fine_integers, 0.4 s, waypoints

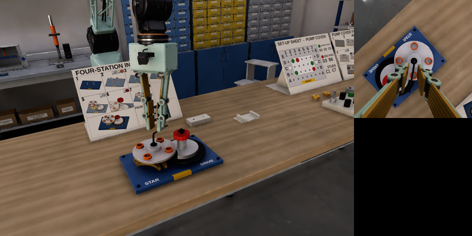R 796 14 153, 9 -10 -99, -76 -65 0, 24. Camera 1469 -189 494, -84 34 -43, 41 91 -6
79629,1384,15266,28004,-12792,1962,2405

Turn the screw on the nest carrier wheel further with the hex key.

79729,1166,12925,27934,-12906,2082,2004
